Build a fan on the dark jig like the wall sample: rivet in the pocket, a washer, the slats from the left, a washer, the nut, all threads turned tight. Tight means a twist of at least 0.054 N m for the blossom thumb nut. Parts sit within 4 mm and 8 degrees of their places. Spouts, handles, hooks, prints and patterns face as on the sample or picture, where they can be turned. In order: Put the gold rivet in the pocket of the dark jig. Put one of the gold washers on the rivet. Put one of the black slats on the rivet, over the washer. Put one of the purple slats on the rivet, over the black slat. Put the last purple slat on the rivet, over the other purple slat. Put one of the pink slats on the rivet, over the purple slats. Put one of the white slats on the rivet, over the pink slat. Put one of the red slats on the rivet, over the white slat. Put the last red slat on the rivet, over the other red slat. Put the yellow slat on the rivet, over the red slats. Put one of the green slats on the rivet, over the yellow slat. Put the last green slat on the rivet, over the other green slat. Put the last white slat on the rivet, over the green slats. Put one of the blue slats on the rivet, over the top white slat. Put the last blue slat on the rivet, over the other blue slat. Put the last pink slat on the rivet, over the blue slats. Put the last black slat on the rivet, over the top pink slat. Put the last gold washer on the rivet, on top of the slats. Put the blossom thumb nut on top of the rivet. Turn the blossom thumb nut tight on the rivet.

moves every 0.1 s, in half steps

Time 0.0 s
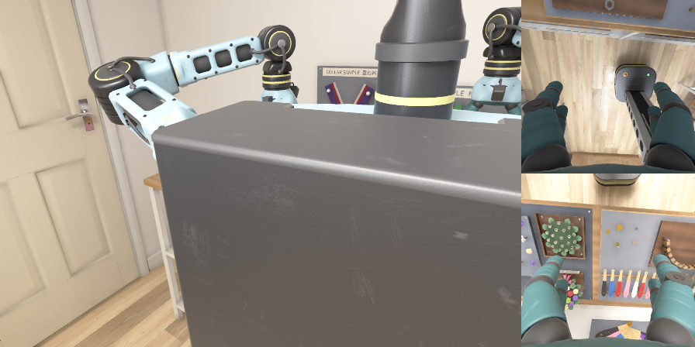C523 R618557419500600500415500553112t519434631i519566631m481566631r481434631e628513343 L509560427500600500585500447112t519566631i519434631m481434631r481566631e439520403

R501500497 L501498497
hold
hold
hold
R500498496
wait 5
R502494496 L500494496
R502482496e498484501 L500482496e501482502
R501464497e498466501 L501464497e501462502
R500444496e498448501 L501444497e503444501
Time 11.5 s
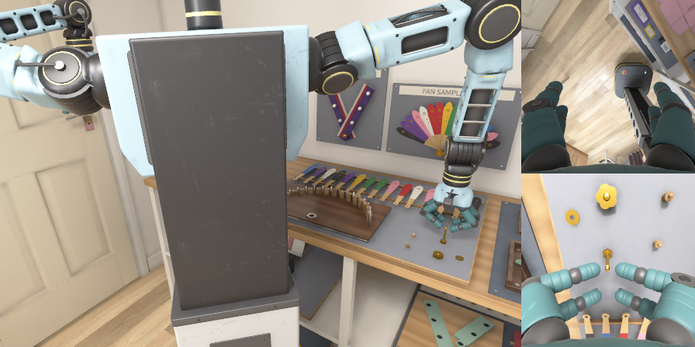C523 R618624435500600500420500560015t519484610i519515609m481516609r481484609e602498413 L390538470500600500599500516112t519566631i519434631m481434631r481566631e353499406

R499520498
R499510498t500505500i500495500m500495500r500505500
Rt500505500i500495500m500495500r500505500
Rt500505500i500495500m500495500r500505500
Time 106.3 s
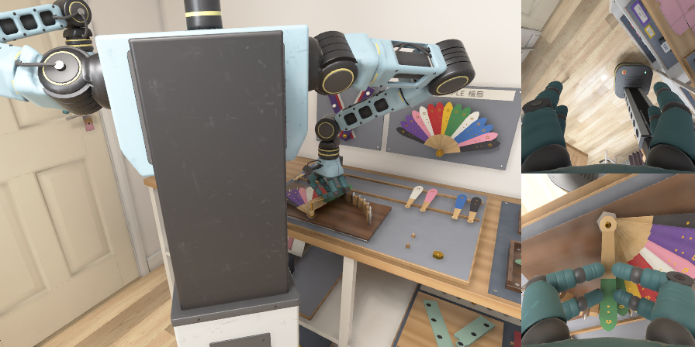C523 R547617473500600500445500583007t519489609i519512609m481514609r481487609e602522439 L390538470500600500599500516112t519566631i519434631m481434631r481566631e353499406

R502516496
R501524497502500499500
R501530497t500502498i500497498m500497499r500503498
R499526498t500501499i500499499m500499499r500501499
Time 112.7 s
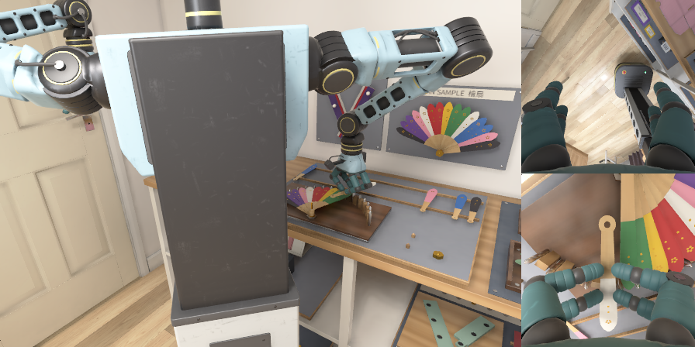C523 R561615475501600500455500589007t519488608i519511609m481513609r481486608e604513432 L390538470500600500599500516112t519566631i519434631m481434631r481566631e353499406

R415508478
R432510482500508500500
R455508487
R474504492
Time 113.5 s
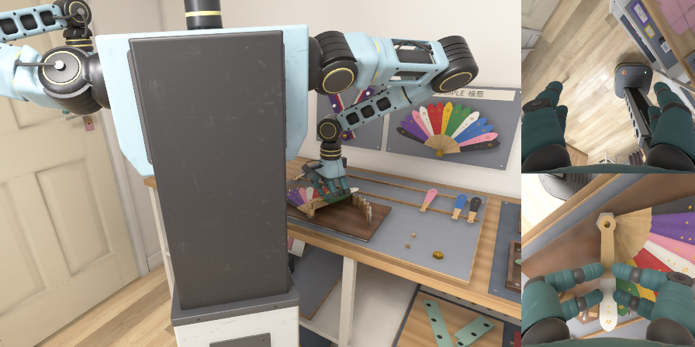C523 R548616471500600500460500592007t519488608i519511609m481513609r481486608e602520437 L390538470500600500599500516112t519566631i519434631m481434631r481566631e353499406

R501500497500500500500
hold
hold
R502504496
R503508498i500497498m500495496
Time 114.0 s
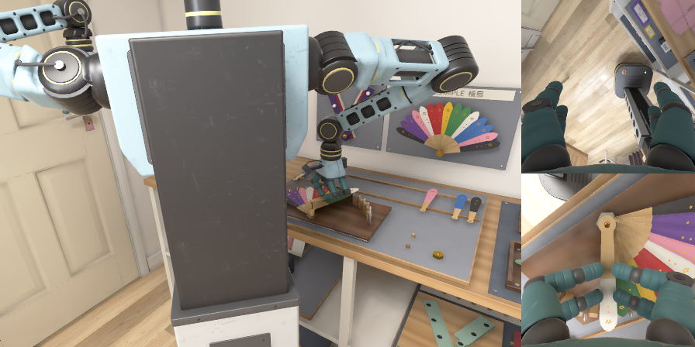C523 R548617471500600500460500592007t519488608i519511609m481513609r481486608e602520437 L390538470500600500599500516112t519566631i519434631m481434631r481566631e353499406

R503512498502500499500
R502514499
R501520497
R501526497t500501500i500498499m500497498r500503499
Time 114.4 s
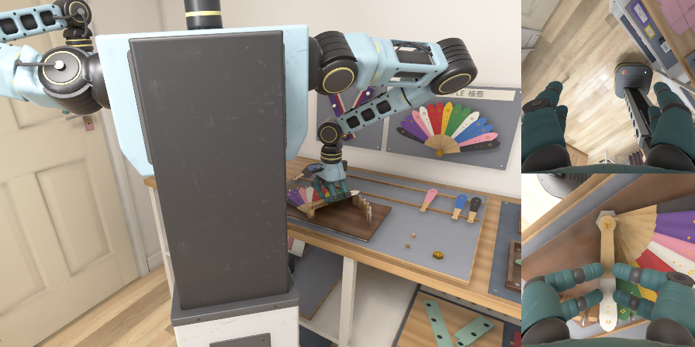C523 R548619471501600500460500592007t519488609i519511608m481513608r481486609e602521438 L390538470500600500599500516112t519566631i519434631m481434631r481566631e353499406

R501524497i500499500m500499500r500501500
Rt500499500i500501500m500501500r500499500
R501508497t500497500i500504500m500504500r500497500
Rt500494500i500506500m500506500r500494500
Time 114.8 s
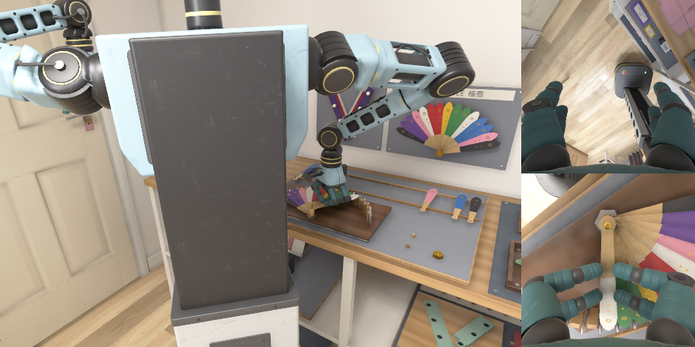C523 R548622471501600500460500592009t519487609i519512609m481514608r481485609e602523438 L390538470500600500599500516112t519566631i519434631m481434631r481566631e353499406

Ri500506500m500504500r500496500
Rt500496500
hold
hold
R499490503
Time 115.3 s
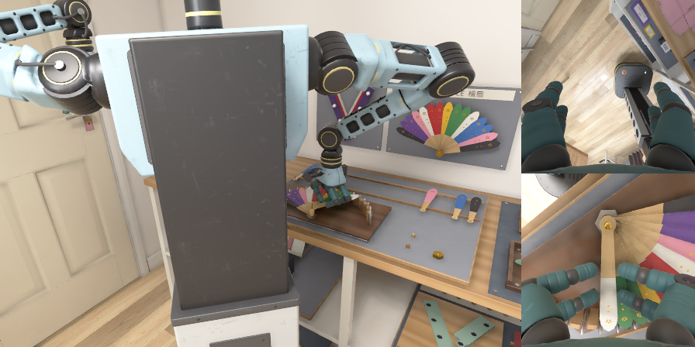C523 R548622471501600500460500592020t519482609i519518609m481518608r481481609e602523439 L390538470500600500599500516112t519566631i519434631m481434631r481566631e353499406

R499480510500498500500
R495478538500492500500
R491482568500484500500
R487486600500478500500
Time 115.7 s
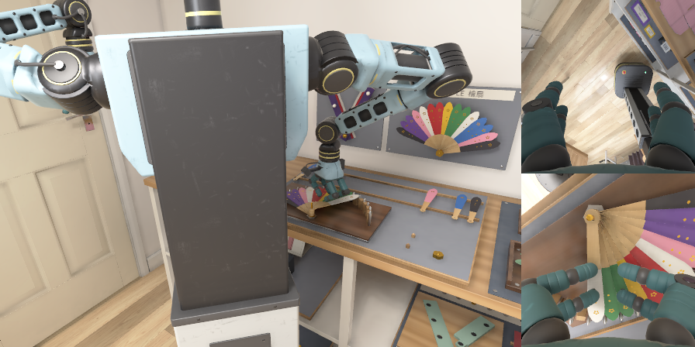C523 R547619478501600500456500590020t519482609i519518609m481518608r481481609e601524440 L390538470500600500599500516112t519566631i519434631m481434631r481566631e353499406

R485490620500474500500e472542558
R483492633500472500500
R482494636500472500500
R481496637500470500500
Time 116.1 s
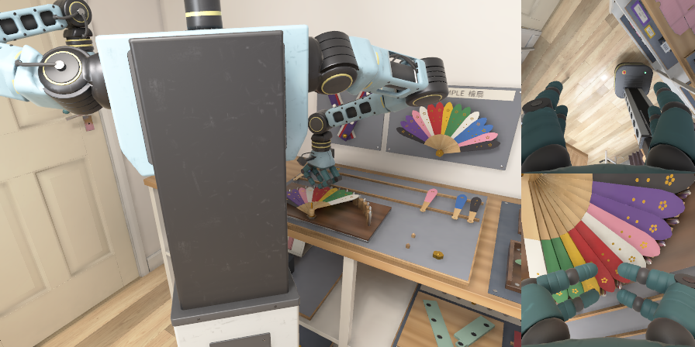C523 R545618495501600499445501583020t519482609i519518609m481518608r481481609e596531449 L390538470500600500599500516112t519566631i519434631m481434631r481566631e353499406

R482498638503470501500
R482498638503470501500
R482498638503472501500
R482498638502472499500
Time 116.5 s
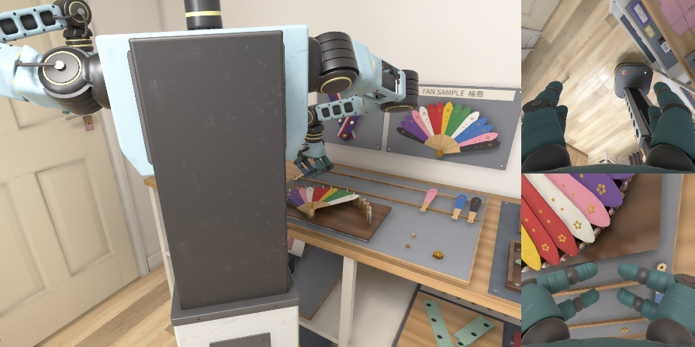C523 R542618517500600499432501573020t519482609i519518609m481518608r481481609e587538461 L390538470500600500599500516112t519566631i519434631m481434631r481566631e353499405

R482502638502472499500e405522584
R484514635502474499500
R485528627504478500500
R488540605504484500500
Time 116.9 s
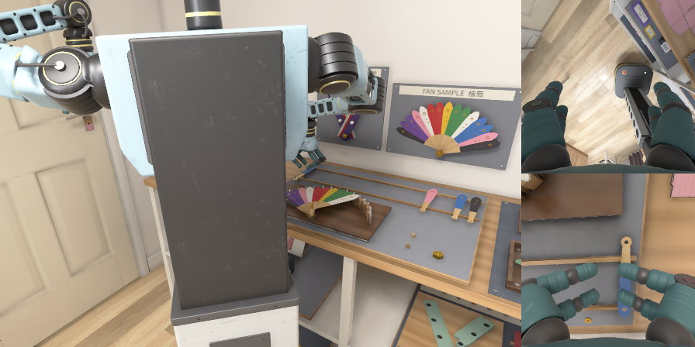C523 R539621541500600499421500562020t519482609i519518609m481518608r481481609e571541474 L390538470500600500599500516112t519566631i519434631m481434631r481566631e353499405

R492546577
R496536544
R500522519503498498500
hold
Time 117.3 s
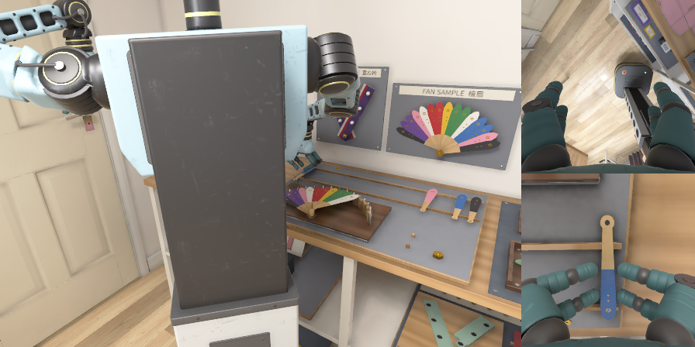C523 R538626549500600499420500560020t519482609i519518609m481518608r481481609e556544480 L390538470500600500599500516112t519566631i519434631m481434631r481566631e353499405

hold
hold
hold
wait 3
R502498496
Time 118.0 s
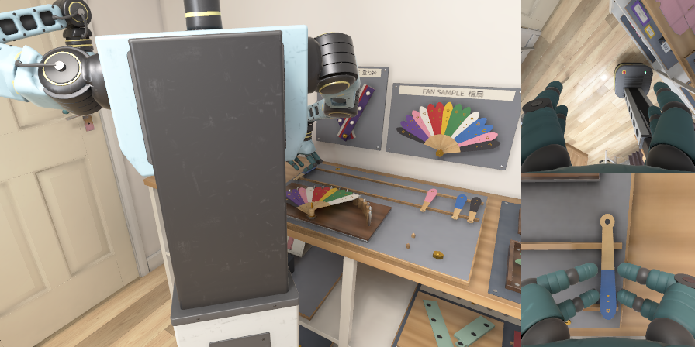C523 R538626549500600500419500559020t519482609i519518609m481518608r481481609e556544480 L390538470500600500599500516112t519566631i519434631m481434631r481566631e353499405

hold
hold
hold
R500510496
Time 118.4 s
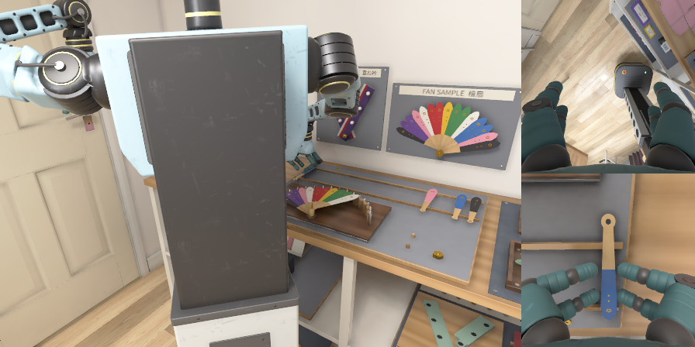C523 R538626549500600500420500559020t519482609i519518609m481518608r481481609e556544479 L390538470500600500599500516112t519566631i519434631m481434631r481566631e353499405

R498520497500502500500
R498528497
R498528497t500505500i500495500m500496500r500505500
hold
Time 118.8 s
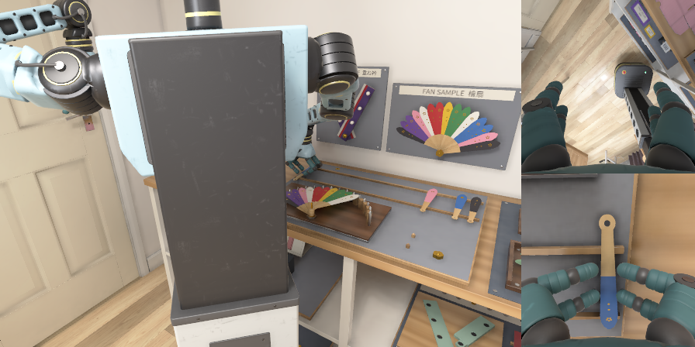C523 R538631549500600500420500560016t519484609i519516609m481517608r481483609e553545480 L390538470500600500599500516112t519566631i519434631m481434631r481566631e353499405

R500508496500500500500t500505500m500496500r500505500
R501500497t500505500i500495500m500496500r500505500
Rt500505500i500495500m500501500r500499500
Rt500503500r500499500
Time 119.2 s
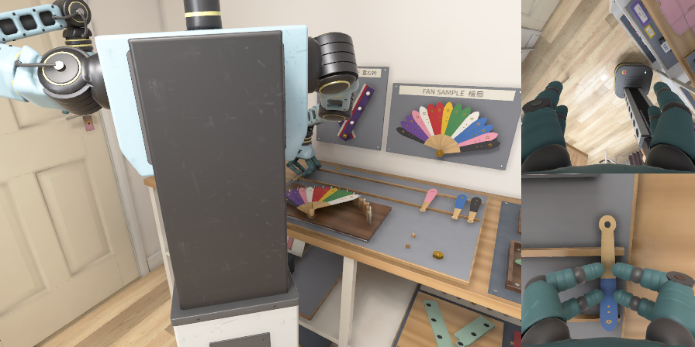C523 R538631549500600500420500560007t519489609i519512609m481514609r481486609e552546480 L390538470500600500599500516112t519566631i519434631m481434631r481566631e353499405

R501500497t500500499i500499499m500499499r500502499
Rt500502498i500497497m500495498r500505497
Rm500495498
R501498497r500504498
R501490497
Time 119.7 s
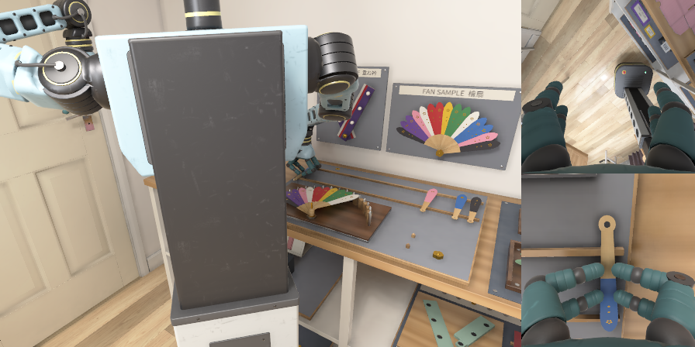C523 R538631549500600500420500560007t519489609i519512609m481514608r481487609e552546480 L390538470500600500599500516112t519566631i519434631m481434631r481566631e353499405

R502478492
R505462476500506500500
R508452454500514500500
R511444424500524500500
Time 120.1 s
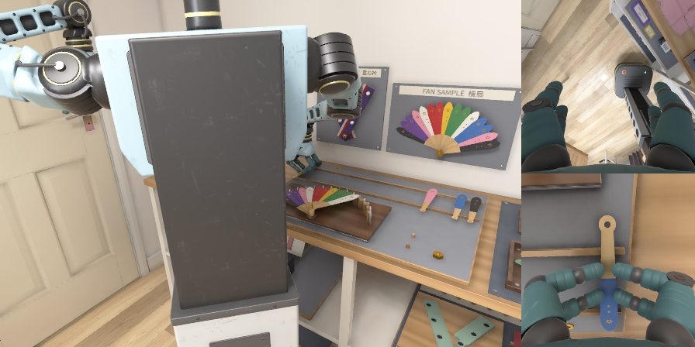C523 R538628548501600500421500561007t519489609i519512609m481514608r481487609e560545478 L390538470500600499599500516112t519566631i519434631m481434631r481566631e353499405

R513440397499530503500e625468440
R517448376498534501500
R519460363498536501500
R520474356498538501500
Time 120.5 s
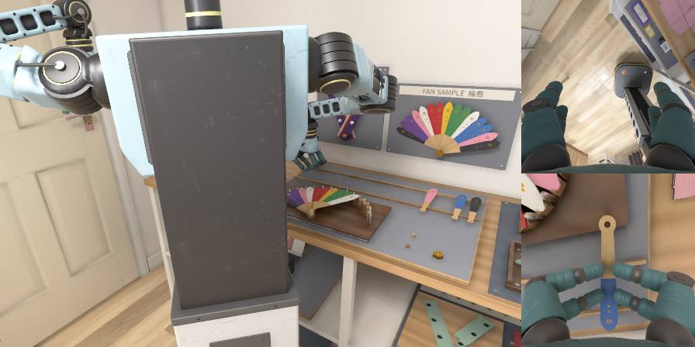C523 R541618530501600501433500574007t519489609i519512609m481514608r481487609e579540468 L390538470500600499599500516112t519566631i519434631m481434631r481566631e353499405

R519484354498538501500
R519488354497538502500
R519490354497538502500
R519490354497536502500
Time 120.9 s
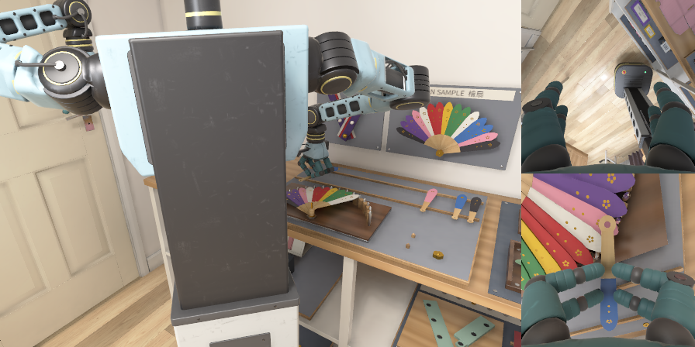C523 R543616511501600501447499585007t519489609i519512609m481514608r481487609e592534455 L390538470500600499599500516112t519566631i519434631m481434631r481566631e353499405

R517490355497536502500
R518490357498536501500
R517492360498534501500
R515496375497528499500
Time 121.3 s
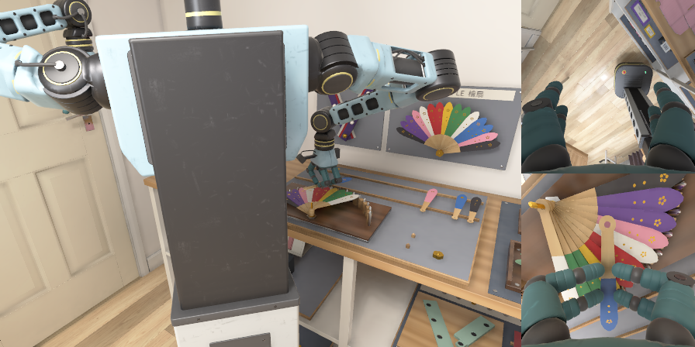C523 R547615486500600501467499594007t519489609i519512609m481514608r481487609e600525443 L390538470500600499599500516112t519566631i519434631m481434631r481566631e353499406

R512500395496522500500
R510504415498514501500
R509508432498510501500
R506508455
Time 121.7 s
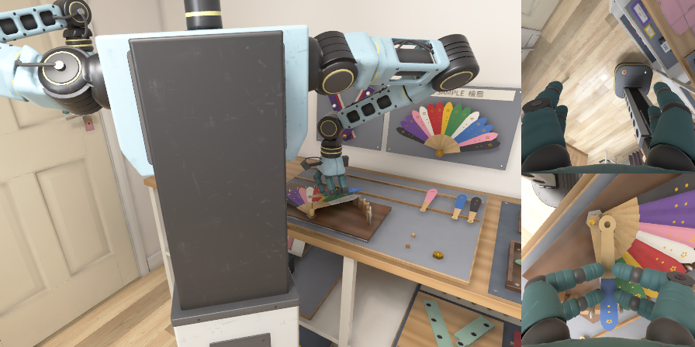C523 R548615473500600501476499597007t519489609i519512609m481514608r481487609e603519436 L390538470500600500599500516112t519566631i519434631m481434631r481566631e353499406

hold
hold
Rm500495497
hold
R501498497
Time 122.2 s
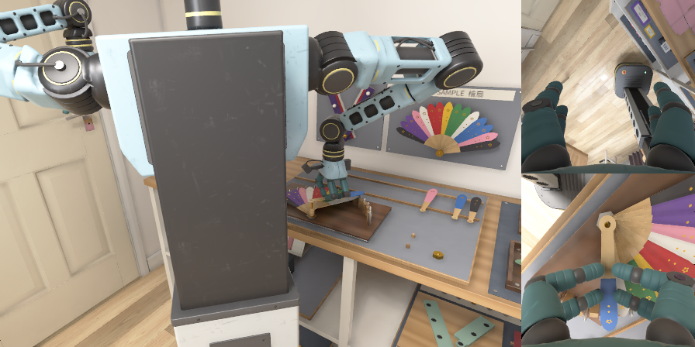C523 R549616469500600500477500597007t519489609i519512608m481514608r481487609e603518436 L390538470500600500599500516112t519566631i519434631m481434631r481566631e353499406

R501500497
R501504497
R502510496
R501514497
R501518497
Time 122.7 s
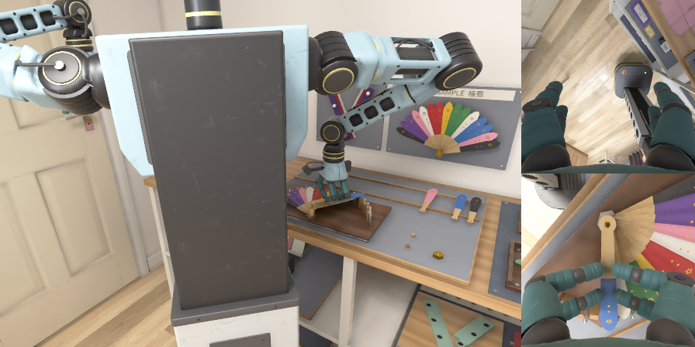C523 R549617468500600500477500597007t519489609i519512608m481514608r481487609e603519436 L390538470500600500599500516112t519566631i519434631m481434631r481566631e353499406

R501520497
R501522497t500501500i500498499m500496498r500503499
R502518499i500499500m500499500r500501500
R499514498t500499500i500501500m500501500r500499500
